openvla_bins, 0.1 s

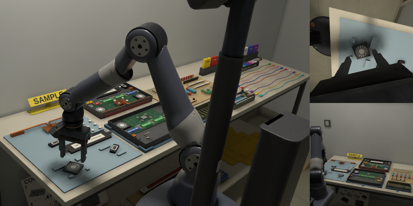R -288 187 1248, -10 89 44, -96 -20 20, 68. Base. Camera 809, 10 -89 -44

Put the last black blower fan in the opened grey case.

128 131 129 128 128 128 157 128 128 128
